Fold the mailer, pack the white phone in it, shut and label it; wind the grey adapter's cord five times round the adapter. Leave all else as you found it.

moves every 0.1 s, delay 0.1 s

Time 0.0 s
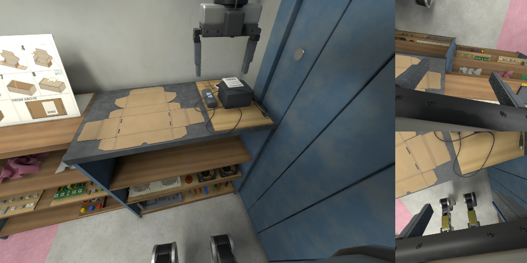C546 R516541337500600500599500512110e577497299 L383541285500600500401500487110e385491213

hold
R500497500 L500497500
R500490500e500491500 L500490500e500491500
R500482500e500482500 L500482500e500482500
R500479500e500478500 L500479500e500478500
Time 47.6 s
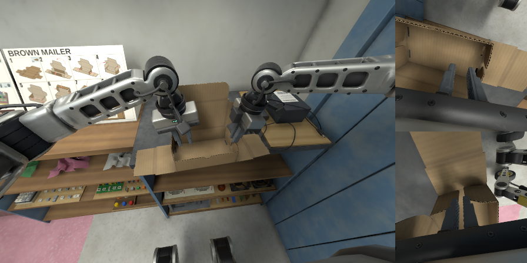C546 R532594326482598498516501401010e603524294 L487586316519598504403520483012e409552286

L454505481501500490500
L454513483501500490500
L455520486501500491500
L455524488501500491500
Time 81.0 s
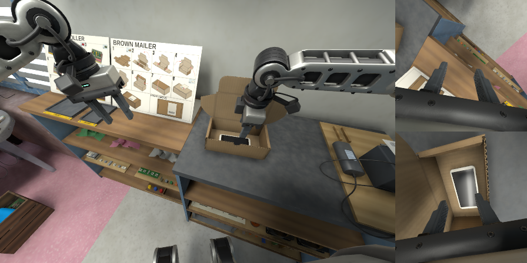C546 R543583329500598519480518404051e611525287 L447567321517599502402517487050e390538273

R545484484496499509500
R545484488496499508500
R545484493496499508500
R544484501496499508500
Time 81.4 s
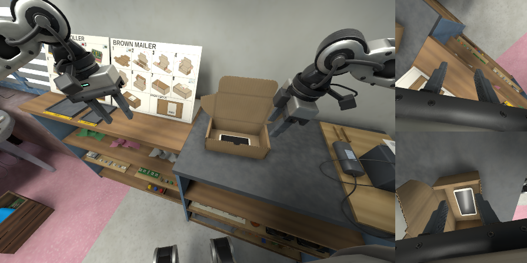C546 R560576323488598514479511403051e622528270 L447567321517599502402517488050e389538273

R539483509496500508500
R526483520496500508500
R512483531496499508500
R500484540496499508500
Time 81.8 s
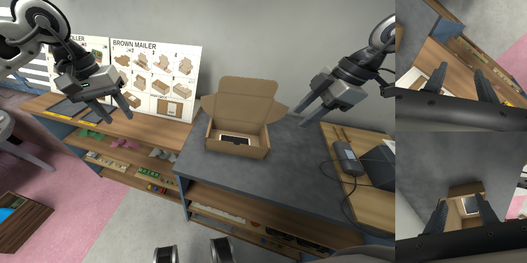C546 R576568329474596508479502402051e625529265 L447567321517599502402517487050e389538273

R493485542496499507500e482487535
R494491527498500504500e487490523
hold
hold
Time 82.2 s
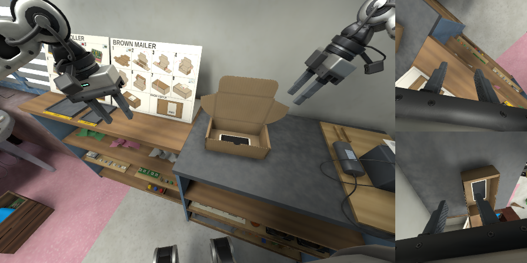C546 R575562342465594503480496402051e620525274 L447567321517599502402517487050e390538273

hold
R499500501
R499500501 B500500499
R499500501 L501500500 B500500497
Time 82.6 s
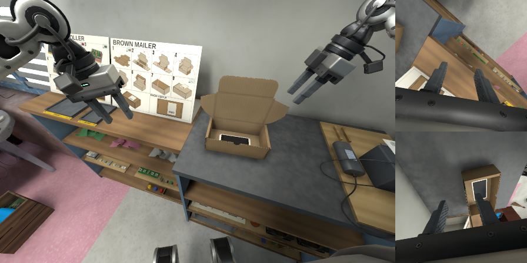C546 R575562342466594503480496402051e620526275 L447567321517599502402517487050e390538273

R498500502500499500500 L502500501500501500500 B500500495
R497500503 L503500502 B499500493
R496500503500499500500 L503500502 B499500491
R495500503500499500500 L503500501500501500500 B499500490
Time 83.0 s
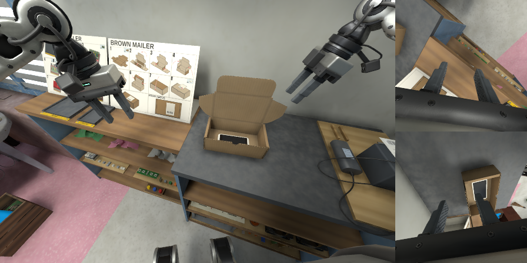C546 R574562343466594503481496402051e619525276 L448567322517599502402517488050e390538274

R493500505500499500500 L503500502 B499500488
R490500507500498500500 L503500502 B499500486
R489500507500497500500 L503500501500501500500 B499500484
R488500508500497500500 L503500501 B499500483
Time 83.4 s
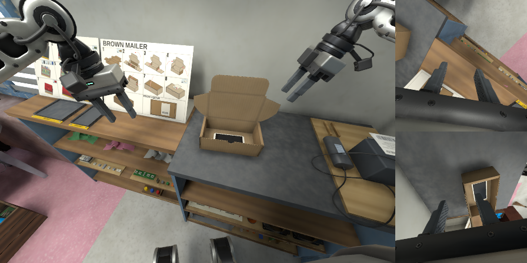C546 R571562345466594502483496402051e617525279 L449567322517599501402517489050e391538275

R487500508500497500500 L503500501 B498500482
R485500509500497500500 L502500501 B498500481
R483500509500497500500 L502500501500501500500 B498500479
R482500510500496500500 L502500502 B498500478
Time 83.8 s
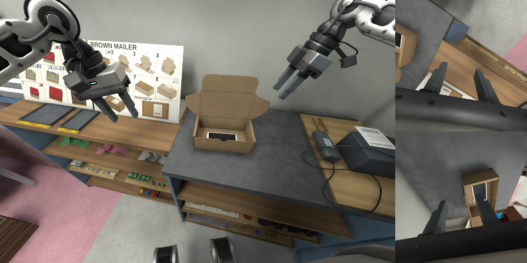C546 R564562349466594500488496401051e612524285 L450567323517599501402517490050e393538277

R482500510500496500500 L502500501 B498500478
R480500510501496500500 B498500478
R479500510501496501500 L501500500 B498500477
R479500510500495500500 L501500501 B498500476
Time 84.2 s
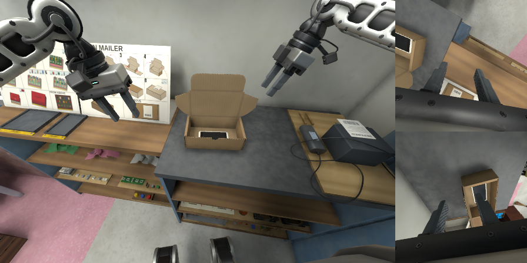C546 R555562354466594498495496400051e606523291 L451567323517599501402517491050e393538277

R478500510500495500500 L501500501500501500500 B498500476
R477500510500496500500 B498500476
R477500509500496500500 B498500476
R477500508500495500500 B498500477
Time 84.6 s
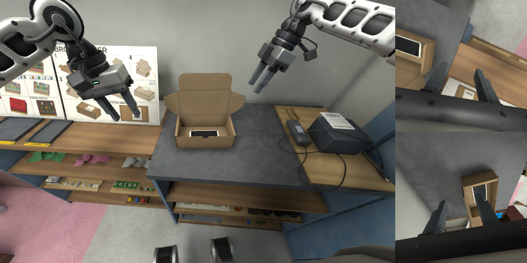C546 R546562358466594496501496400051e598522297 L451567323517599501402517492050e394538278

R477500508500495500500 B498500477
R477500508500496500500 L499500500 B499500478
R477500508501496500500 B499500479
R478500507501495500500 L499500499500499500500 B498500480
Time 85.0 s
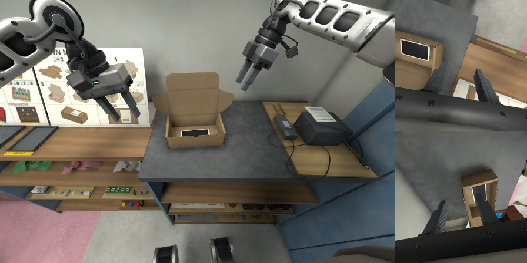C546 R536562361466594493509496400051e589522303 L451567323517599501402517492050e393538277

R479500506500496500500 L498500499 B498500480
R480500505500496500500 L498500499 B498500482
R480500505500496500500 L498500500 B499500483
R481500504500496500500 L498500499500499500500 B499500485
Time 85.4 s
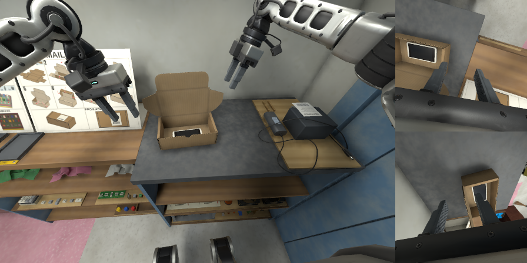C546 R526563364467594491515496401051e579522307 L450567323517599501402517491050e393538277

R483500503500497500500 L498500498 B499500487
R484500503500497500500 L497500498 B499500488
R486500503 L497500499 B499500490
R488500502500498500500 L497500499500499500500 B499500492
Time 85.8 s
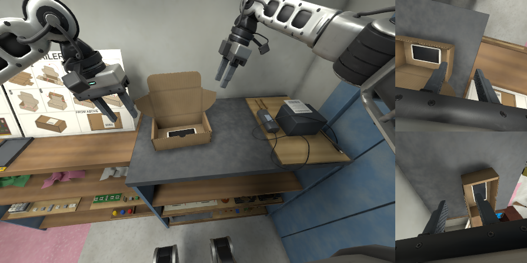C546 R519562366467594489520496402051e571522309 L449567323517599501402517490050e392538275

R489500501500498500500 L497500498 B499500494
R491500501500498500500 L497500498 B500500495
R493500501 L497500499500499500500
R495500501500499500500 L497500499
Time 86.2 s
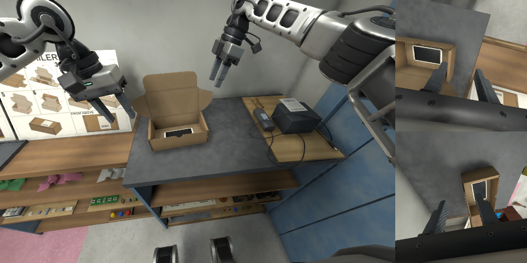C546 R515562366468594488523496403051e567522310 L448567322517599501402517489050e390538274

R495500500 L497500498500499500500
R497500500501499500500
hold
hold
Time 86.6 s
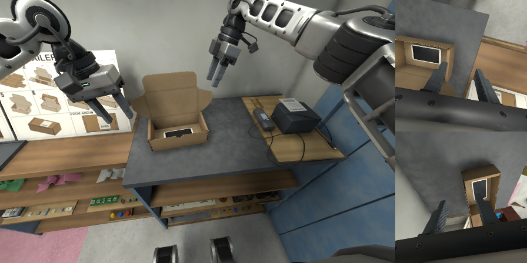C546 R513562366468594488524496403051e566522310 L447567321517599502402517488050e390538273

hold
hold
L498497507497487498500
L495494513495475496500
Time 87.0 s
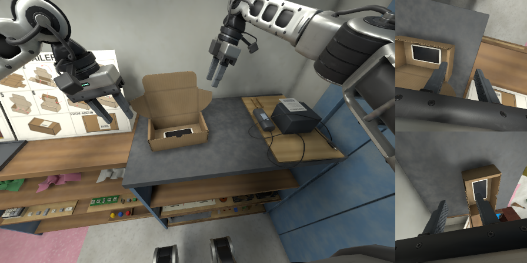C546 R513562366468594488524496403051e566522311 L447566323518598501404518480050e390538274

L494492515494471496500
L494492515494470496500
L494492516494470496500
L495494516494470496500
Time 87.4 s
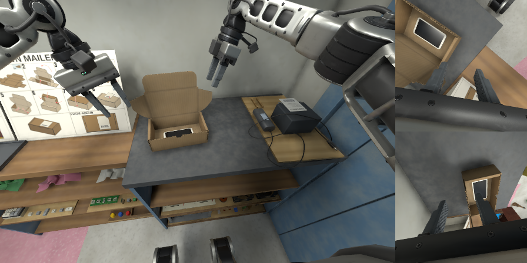C546 R513562366468594488524496403051e566522310 L444563329523597501424519438050e391537275

L496496516494470496500
L498498517494470496500
L499499518494470496500
L500501518494470496500
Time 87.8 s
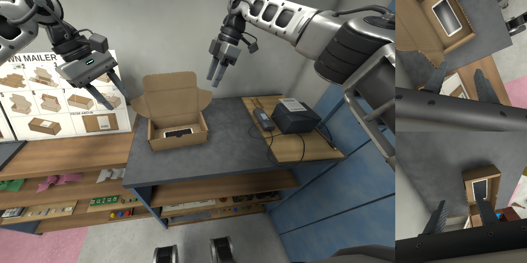C546 R513562366468594488524496403051e566522310 L443562337528596504460515409050e393536277

L500501518494471496500
L500502518494471495500
L500502518494470495500
L500502517494472496500
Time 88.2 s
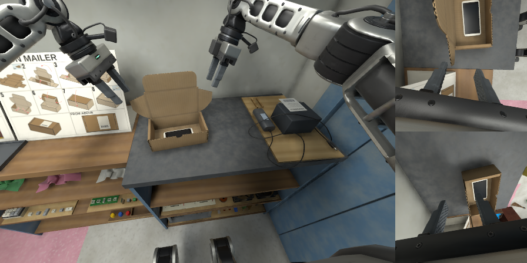C546 R513562366468594488524496403051e566522310 L443562345533594508505507400050e396536279

L501500510496483498500
hold
L500500500
L500500500501500500500
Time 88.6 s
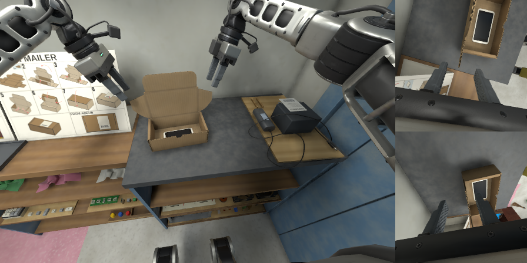C546 R513562366468594488524496403051e566522311 L443562347533594510520503402050e397536281

hold
hold
R500505493503502501500
R499510486506504501490 L500503500500500500490
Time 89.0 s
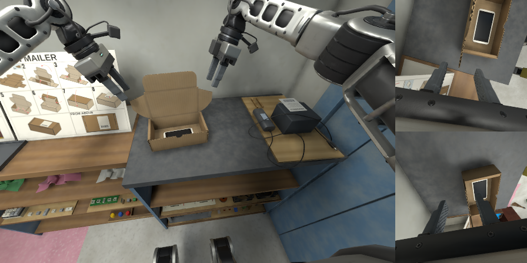C546 R513563365467594490523498403051e569522310 L443562347533594510520503402050e397536280

R497517488504503501500 L505513502
R492523495 L508525503499500500500
R490526499 L510532504
R491524499 L510529504499500500500
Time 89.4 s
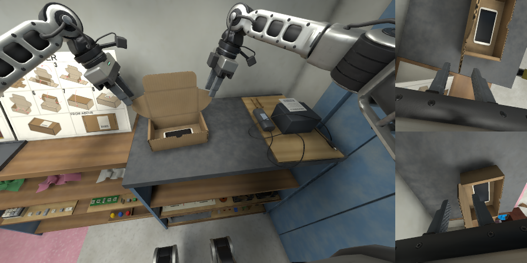C546 R511571362466594495520502402041e575525309 L446570348533594509521503402040e397538281

R495514499 L507517502
L502506500
hold
R500499500500500500460 L500499500500500500460
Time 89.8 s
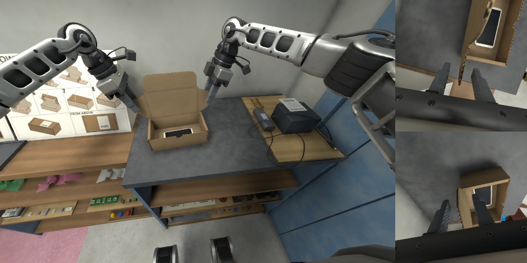C546 R509576362466594495520502402041e574528310 L448576349533594509521502402040e399542281

hold
R500500500 L500500500
hold
hold
hold
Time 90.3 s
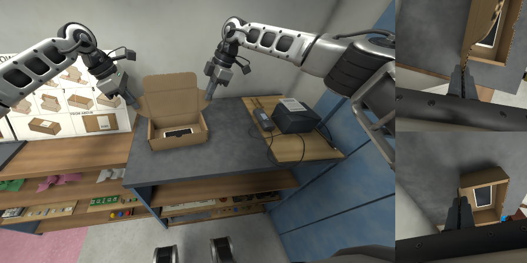C546 R509576362466594495520502402003e574528310 L448576349533594509520502402002e399542281

R500500500500501500500 L500500500500498500500
R500500498500508501500 L501500498500492500500
R500500496500515501500 L501500496500485500500
R500500494500519501500 L502500495500482499500
R500500494500519501500 L502500495500481499500
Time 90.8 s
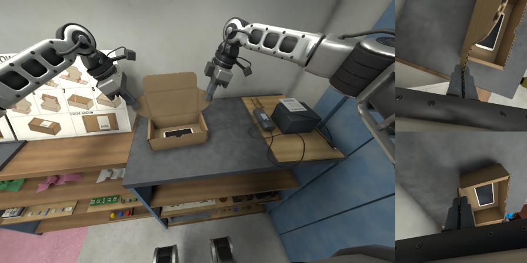C546 R509576361466594500505502400003e579527308 L448576348531594514535502406002e396543279

R499500494500519501500 L503500495500481499500
R499500495500519501500 L504500495501480499500
R499500495500519501500 L504500495501480500500
R498500494500519501500 L504500496501481499500
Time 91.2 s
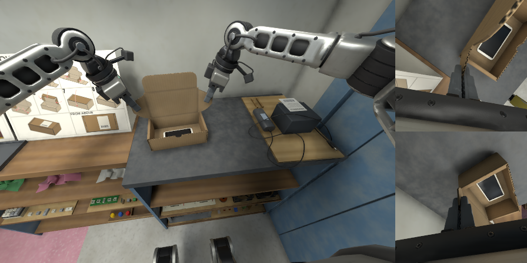C546 R509576358466594510476502403003e584525306 L449576346526594524561503421002e393543276

R498500494501519501500 L504501496501481499500
R497501494501519501500e504491497 L504500496501481500500
R497500495500519501500 L505500496501481499500
R497500495500519501500 L505500497500481499500
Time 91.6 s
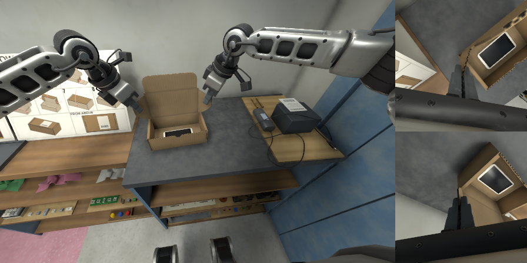C546 R508576356470593521450503414003e585522305 L451576344519593532581503442002e392543276

R497501495500519501500 L505501498500482499500
R496501495501519501500 L505501497501482499500
R496501495502519502500 L505501497502481499500
R496501495502519502500 L506501497503481499500e505497505
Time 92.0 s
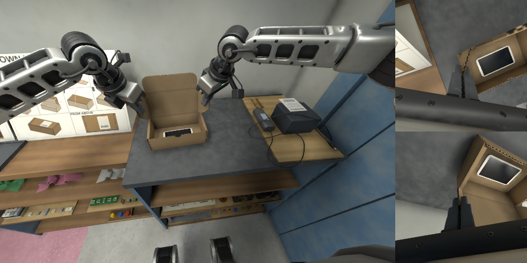C546 R507576354476592530427503432003e584520305 L453576342511592538594503467002e394544277

R496501496502518502500 L506501497503481499500
R496501496503518503500 L506501498503482499500
R496502495504518503500 L506502498504482499500
R495503495505518504500 L506503497506482499500
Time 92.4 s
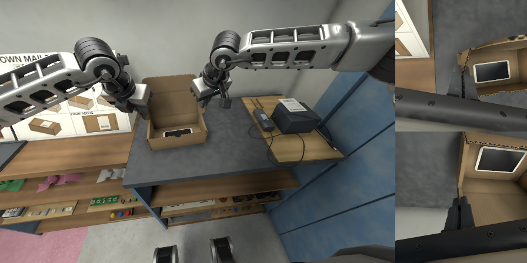C546 R505577352481590539412503452003e583519305 L455577342501590543600503491002e396543279

R495503495506517505500 L506503496508483499500
R496504495508516506500 L506504496509484499500
R497504494509515506500e493500502 L505504497510485498500
R497505494510514506500 L505505496511486499500
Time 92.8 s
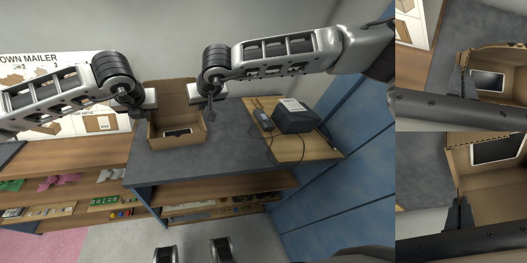C546 R503578349488584554402500479003e579518307 L458578340489583554598500521002e400546281

R499507494513510506500 L503507495514491501500
R500509494516505505500 L502509495517496502500
R501510494517502504500 L502509494518498503500e499507497
R501509494516500504500 L501508494517499504500e498500499
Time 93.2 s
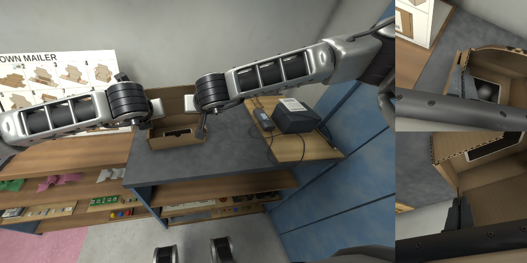C546 R503581347489569572401495490003e577522308 L460581338481569570595494531002e400550281

R501506496510500503500 L501505497510500503500e499496501
L500502500503500501500
R500501500500500500500 L500500501
hold
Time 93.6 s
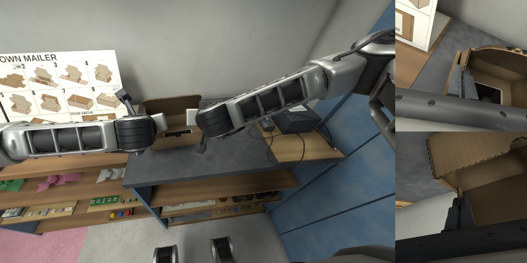C546 R503583346488559580401493490003e577525308 L460583337479559578595493530002e400549281

R500501500500500500516
hold
hold
hold
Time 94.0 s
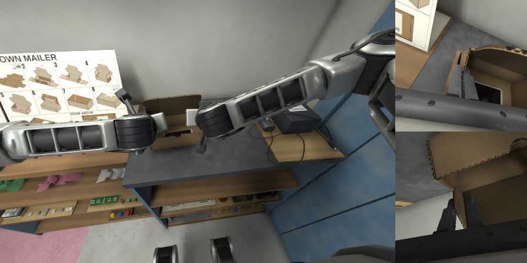C546 R503583346488559580401493490019e577525308 L460583337479559578595493530002e400549281

R500499499500499499500
R504494492501493496500
R508488486502488492500
R510486484502486491500e519481490
R510488486502485490522
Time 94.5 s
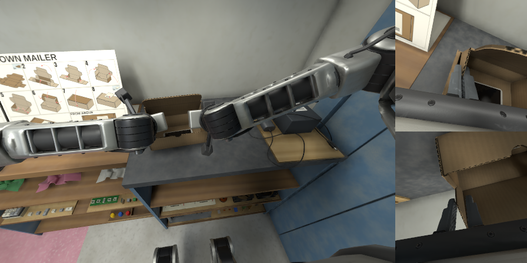C546 R505580341483559579403501478019e582520306 L460583337479559578595493530002e400549281

R509491491502485490500
R508494496502485490500
R507497500502485490500
R506499503502485490500
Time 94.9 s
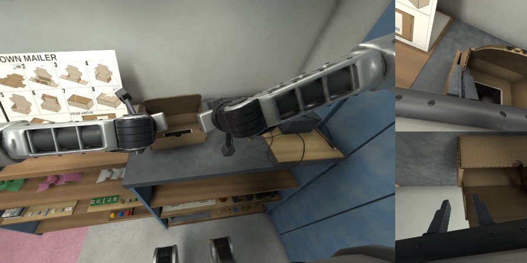C546 R509576338474560576412517456041e591515301 L460583337479559578595493530002e400549281

R506500504502485490500
R506500504502486490500
R506499504502486491500e517499489
R506499504502485491500e517505489
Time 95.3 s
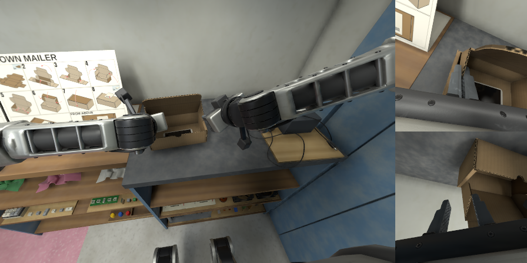C546 R512576340466562571427531439041e597513296 L460583337479559578595493530002e400549281

R506500504502485490500e516505490
R506500504502485490500e513504491
R504500504503485494500e515507490
R501501504503484497500e516510490
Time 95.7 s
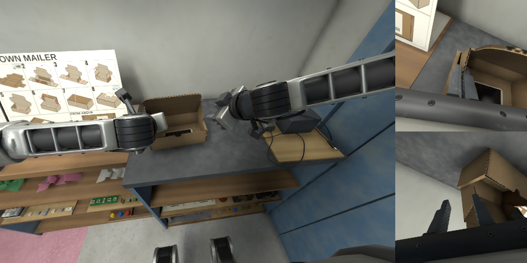C546 R514576341460565565448542426041e604516292 L460583337479559578595493530002e400549281

R499503504503484501500e515514490
R497502506503484504500e513512491
R496502505503483506500e510509492
R496502505504483506500e505502495
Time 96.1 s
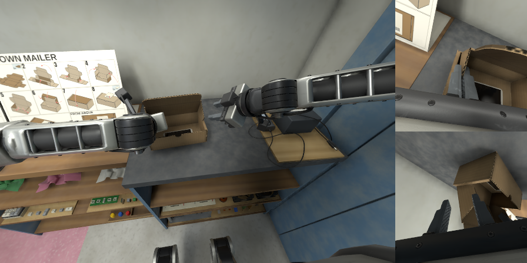C546 R513577343443560556466544417041e609521288 L460583337479559578595493530002e400549281

R496503505504483506500
R495502505503483506500
R495501506504484506500
R496500507505484507500e480480511
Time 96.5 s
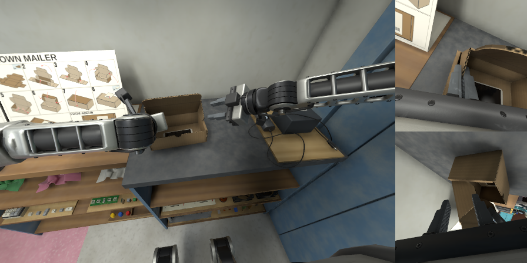C546 R511578346425552542484547413041e604512290 L460583337479559578595493530002e400549281

R496502505504483506500e485495511
R496503504503483505500e487504512 L500500500
R496503504503483506500e488509513
R496503505503483506500e487512514
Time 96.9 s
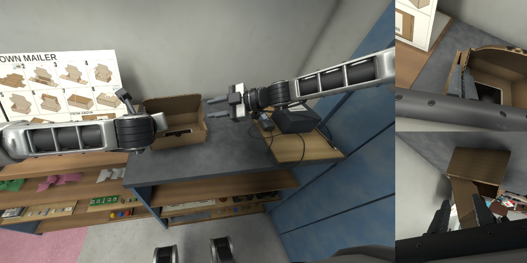C546 R510578348413542524501551414041e598512295 L460583337479559578595493530002e400549281

R495502505503483506500
R493502504503485506500
R484501500502491504500
R475500495501497501496
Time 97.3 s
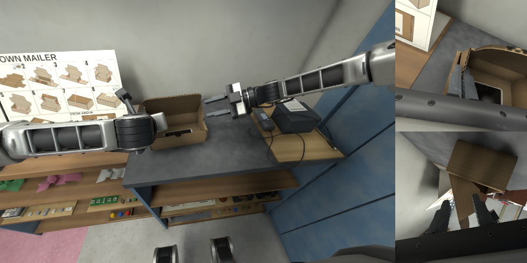C546 R508579350406535506515555418041e593517300 L460583336479559578595493530002e400549281

R470499494
R471499495500500500482
R481498499
R490499500499500500491
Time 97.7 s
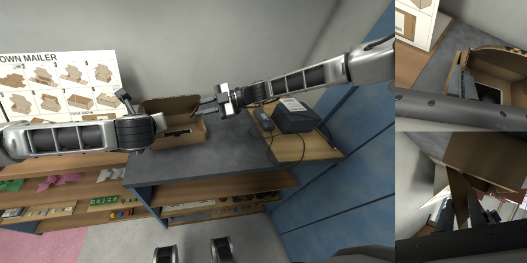C546 R496579348406533504517556419019e587518303 L459583336479559578595493531002e400550281

R497498503499500500481
R498499503
hold
hold
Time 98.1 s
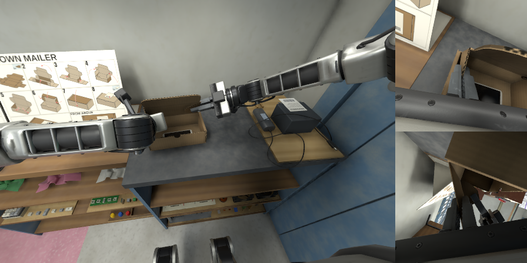C546 R495578349406534503517556419007e585517304 L460583336479559578595493531002e400549281

hold
L502500500501501501516
hold
hold
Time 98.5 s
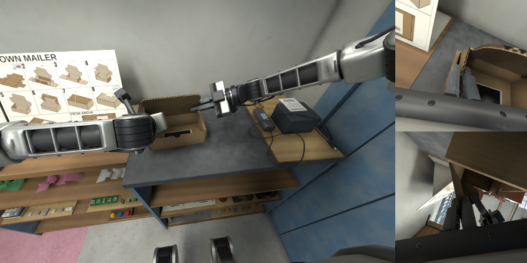C546 R494578350406534503518556419007e585517304 L460583337480559578595493530019e400549281

hold
L500497497
L501486483500501501500e498480503
L500473470499503502500e495462503
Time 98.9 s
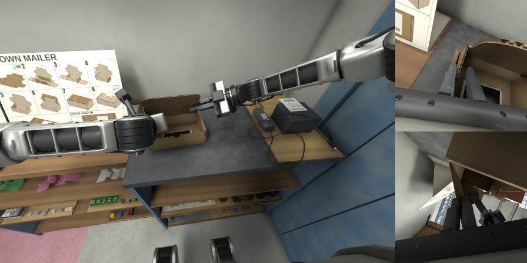C546 R494578350406534503518555419007e585517304 L460582335479559578595493530018e400546281

L489464470e486453494
R500501499501500501500e501501500 L478464479499501501500e476461481
R500502498505500501500e507506498 L483468492496506501500
R501504496509500502500 L495474503492513503500
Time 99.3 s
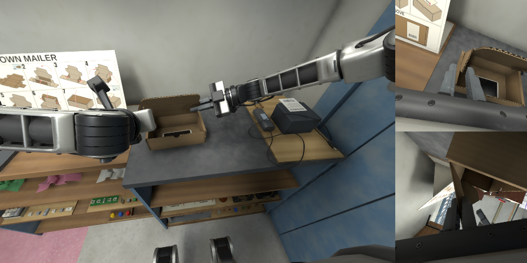C546 R494578350406534503517556419007e585517304 L456569325481559579596495527018e394533278

R502504496511500503500 L502478508491516504500
R502504496511500503500 L505480508491517503482
R501503497507500502500 L510486507491517503500
L516492507491516503500
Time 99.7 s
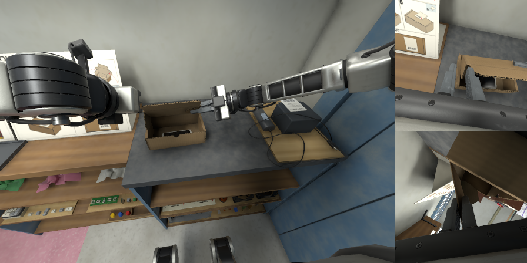C546 R495579348405530508515568428007e590522302 L455559327495568573600502505014e388525271

R500501500 L521497506491516504500
L522499505491517504500
L523500506491517503500
L523500506491516503500
